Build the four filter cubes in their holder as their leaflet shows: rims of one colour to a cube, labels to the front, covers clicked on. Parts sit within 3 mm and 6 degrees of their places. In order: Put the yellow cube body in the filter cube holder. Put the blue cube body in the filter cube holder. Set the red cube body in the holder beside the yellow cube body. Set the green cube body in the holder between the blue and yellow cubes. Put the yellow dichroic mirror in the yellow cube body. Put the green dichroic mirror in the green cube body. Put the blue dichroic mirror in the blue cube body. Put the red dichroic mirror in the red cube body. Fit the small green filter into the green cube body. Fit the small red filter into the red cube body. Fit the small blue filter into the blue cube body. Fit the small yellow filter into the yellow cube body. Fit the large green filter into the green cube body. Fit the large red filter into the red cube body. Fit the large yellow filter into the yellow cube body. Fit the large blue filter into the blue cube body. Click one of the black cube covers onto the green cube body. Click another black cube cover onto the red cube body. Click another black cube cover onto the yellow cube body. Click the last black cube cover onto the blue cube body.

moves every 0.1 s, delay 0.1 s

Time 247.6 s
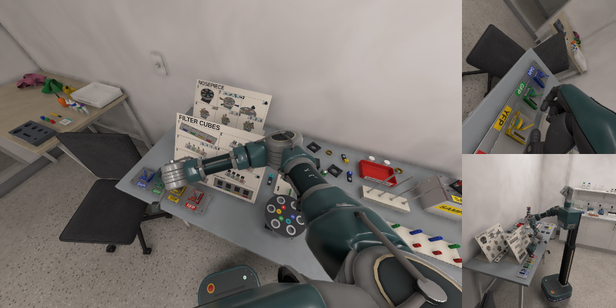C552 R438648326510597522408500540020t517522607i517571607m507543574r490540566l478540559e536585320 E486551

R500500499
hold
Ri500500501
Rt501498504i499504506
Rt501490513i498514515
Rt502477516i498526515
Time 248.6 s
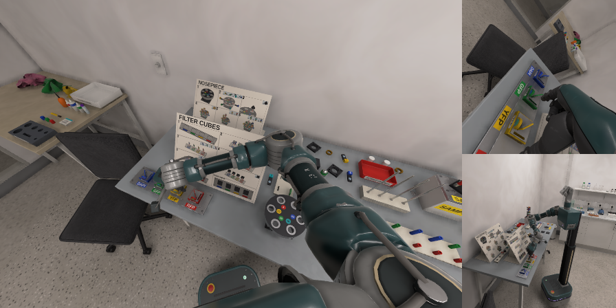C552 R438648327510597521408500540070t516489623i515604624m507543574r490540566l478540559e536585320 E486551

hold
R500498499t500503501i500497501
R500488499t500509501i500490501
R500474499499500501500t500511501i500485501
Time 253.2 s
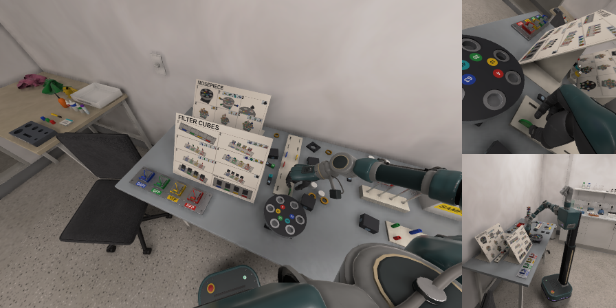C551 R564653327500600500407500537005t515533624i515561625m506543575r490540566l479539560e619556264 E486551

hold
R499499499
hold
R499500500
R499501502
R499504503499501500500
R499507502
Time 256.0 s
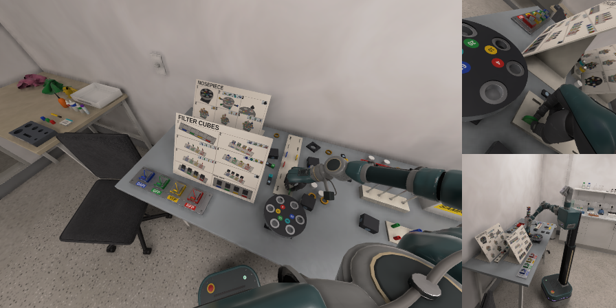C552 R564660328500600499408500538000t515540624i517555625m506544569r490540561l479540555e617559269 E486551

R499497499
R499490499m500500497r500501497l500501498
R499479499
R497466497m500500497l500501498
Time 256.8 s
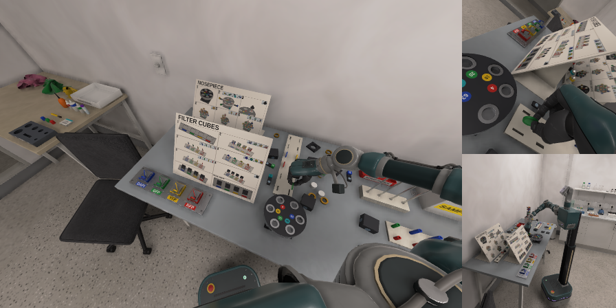C551 R559639324500600500408500538000t515540624i517555625m507544564r490542556l478541551e620553257 E486551

R457481465e503497487
R450491468m500501499r499501500e500502502
R445497475500500501500
R440500487
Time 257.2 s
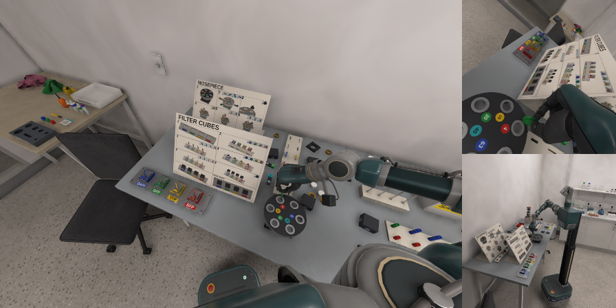C551 R540634312500600500407500538000t515540624i517555625m507545563r490543556l478542551e620553258 E486551

R438500496
R437499503
R437499507e474519560
R438499509e466517561
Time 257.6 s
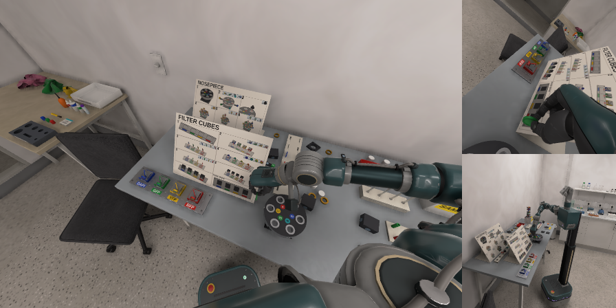C552 R516634312500600499407500537000t515540624i517555625m507546563r490543556l478542551e613561279 E486551

R439499510e460517558
R439499511
R439499513
R440499514t502508498
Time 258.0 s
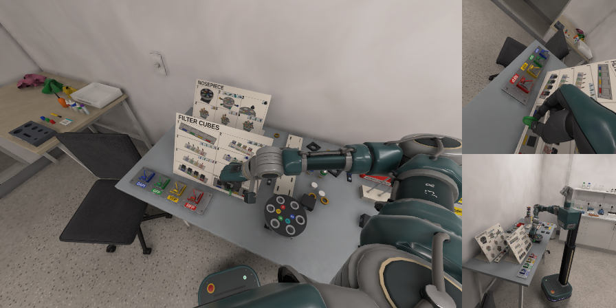C552 R493634317500600499407501537000t515540624i517555625m507546563r490543556l478542551e595568302 E486551

R441499514501500501500
R441498514
R441499515e445506529
R441499516e444504525
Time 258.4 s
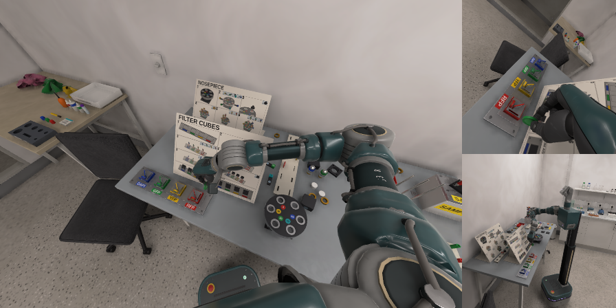C552 R470634323500600499407500537000t516540624i517555625m507546562r490543556l478542551e573573316 E486551

R442499517
R442498517
R442499517
R442503517501500500500
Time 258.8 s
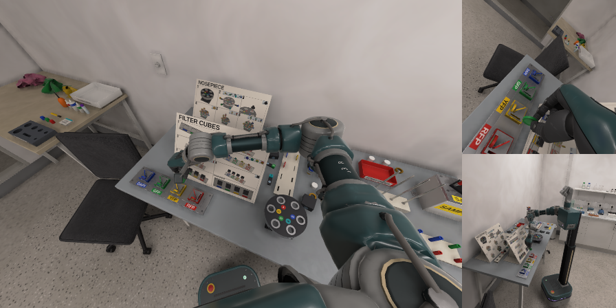C552 R447634330500600499407500537000t516540624i517555625m507546562r490543556l478542551e551575322 E486551

R444508517
R450519515e449509498
R460529512e457513494
R475534507e471516492
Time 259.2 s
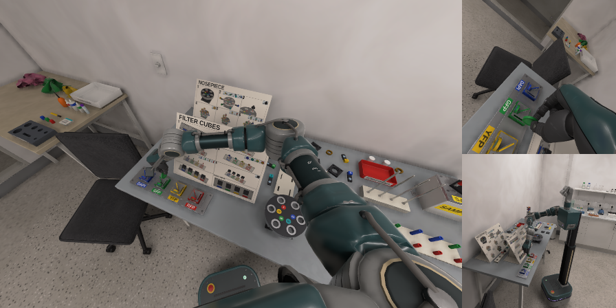C552 R427641337500600499407501537000t516540624i517555625m507546562r490543556l478542551e530578322 E486551

R488530503
R497519500
R500508499
hold
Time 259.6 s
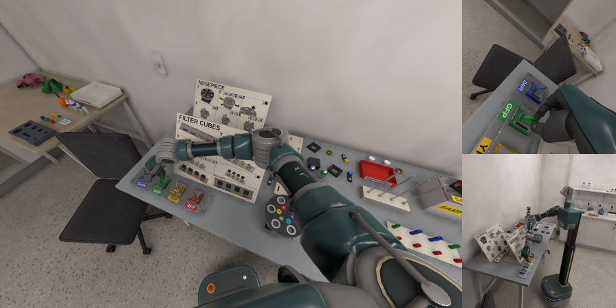C552 R423649338500600500407500537000t516540624i517555625m507546562r490543556l478542551e526583320 E486551

hold
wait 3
R501500499
hold
hold
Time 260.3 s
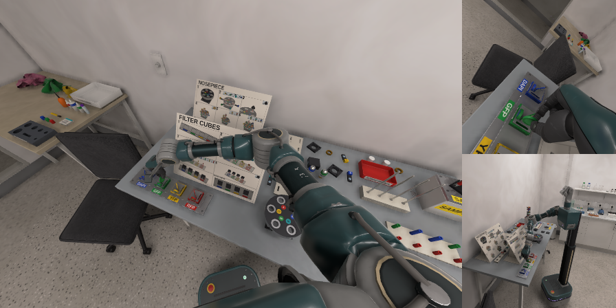C552 R424649338500600500407500537000t516540624i517555625m507546562r490543556l478542551e527583320 E486551

hold
R500501498501503503500
R501504498502506506500
R502507498502507506500
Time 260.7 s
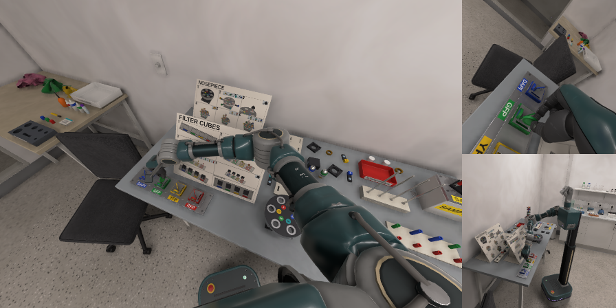C552 R424650338497600501408497540000t516540624i517555625m507546562r490543556l478542551e528585320 E486551

R502508499502506505500
R501509499
R500509498
R499507499
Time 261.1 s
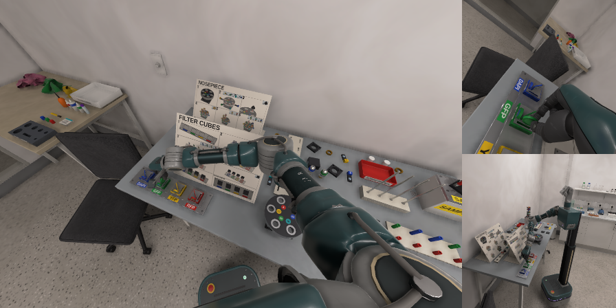C552 R425653338492600503411491545000t516540624i517555625m507546562r490543556l478542551e530589318 E486551

R499505498
R499504499
R500503498
R500502499
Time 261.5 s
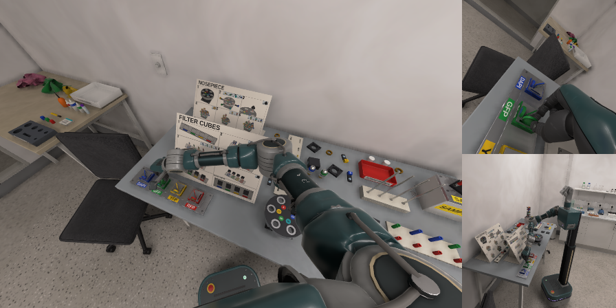C552 R424655338492600503411491545000t516540624i517555625m507546562r490543556l478542551e530590317 E486551

R500502499
R499501499
hold
hold
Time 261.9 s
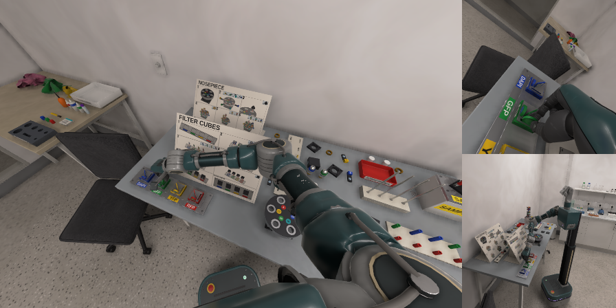C552 R425656338492600503411491545000t516540624i517555625m507546562r490543556l478542551e530591317 E486551

hold
R500502499
R500504499
R500505498
R499503498
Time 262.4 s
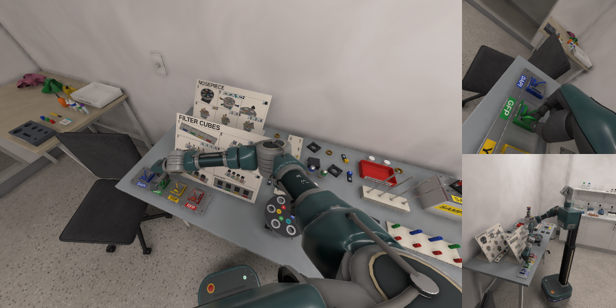C552 R425657338492600503411491545000t516540624i517555625m507546562r490543556l478542551e530591317 E486551

R499502499t503508497i501493498
hold
hold
hold
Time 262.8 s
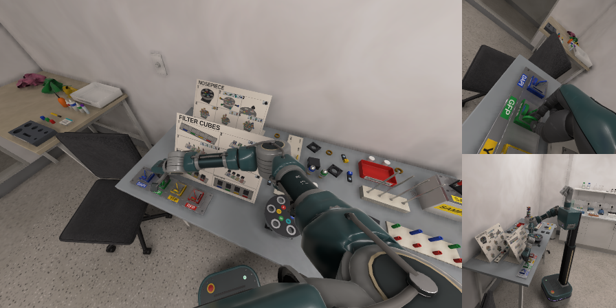C552 R424658338492600503411491545000t516541624i517555626m507546562r490543556l478542551e529592317 E486551

R500500498t501504499i500496499
R501500498t499500500i500501500
R502500498t500499500
Rt500498500i500501500
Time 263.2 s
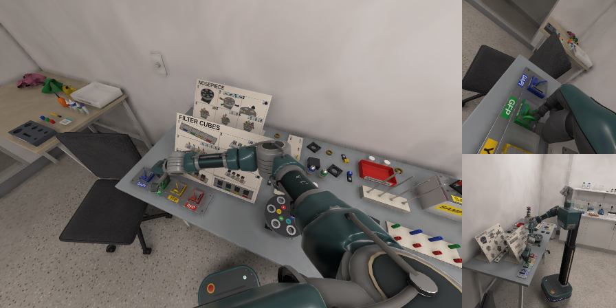C552 R425658338492600503411491545000t516540624i517556626m507546562r490543556l478542551e530592317 E486551

R500500498t501498500i500502500
R500498498t501497500i500502500
R500491498t500495500i499505499m500499504r500499502l501498502
R500481499t499495500i499503499m500500505r500498506l500499503e502488506
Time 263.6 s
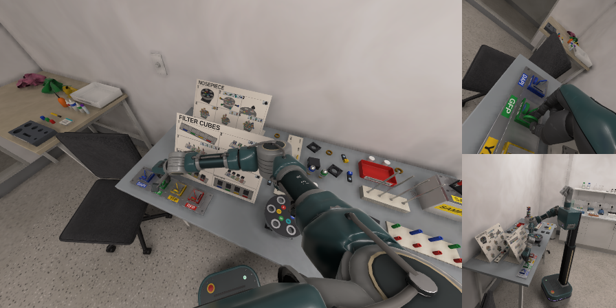C552 R425657338492600503411491545000t517537624i517559626m507545563r490543556l478542551e531591317 E486551

R502468498m500499504r500500505l501498506e506481509
R508459497m500498505r500500503l500499504e511477511
R520457492m500500504r500500502
R533461487500499499500m499501504r500500502l500500502
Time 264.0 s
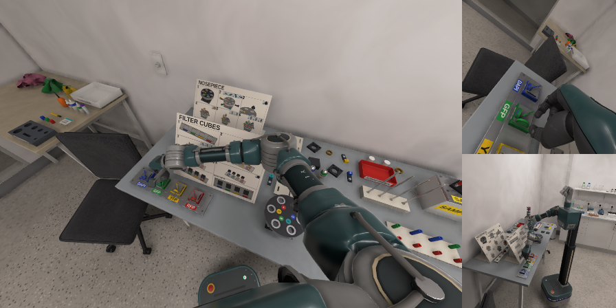C552 R427644337492600503411491545005t516533624i516562625m507543569r490541562l478540556e536583321 E486551

R544473483m500500502r500500502
R551484481499499499500m500500502r500500502l501500502
R554494480m500500502
R555498480499499498500m500500502r500499501e553492490
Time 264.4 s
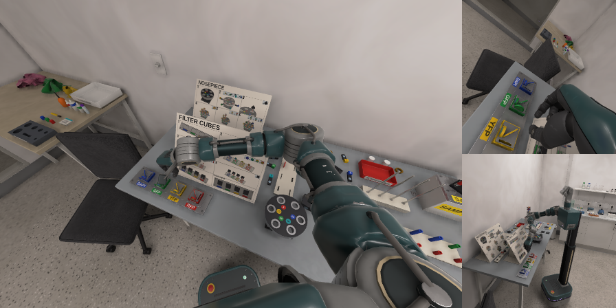C552 R445634331492600503411492544005t516533624i516562625m506544572r490541564l478540559e556580320 E486551

R554501480r500499501e552490487
R555501481
R555502481499499499500r500500501
R556501482
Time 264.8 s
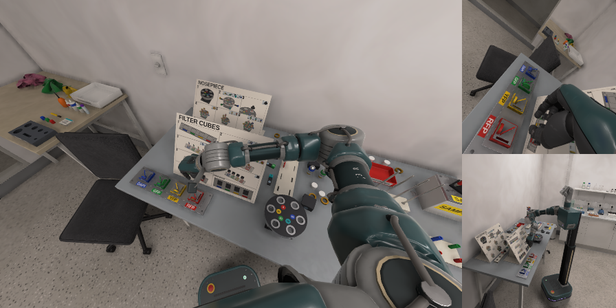C552 R467634323493600503410493544005t516533624i516562625m507544574r490540565l479540559e577577313 E486551

R556501483499499499500
R556501484500499498500
R556501484
R556501485499499498500
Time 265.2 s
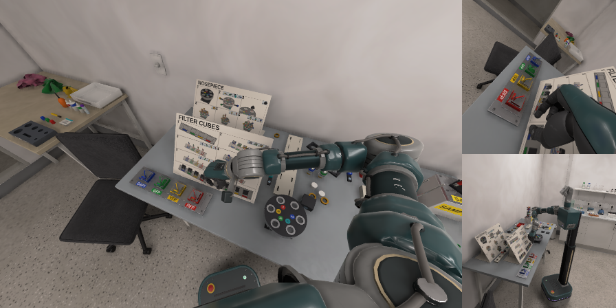C552 R489634317495600503410494543005t516533624i516562625m507544574r490541566l479540559e597571299 E486551

R557500487
R557500488499499499500
R557500490
R557500491500499499500
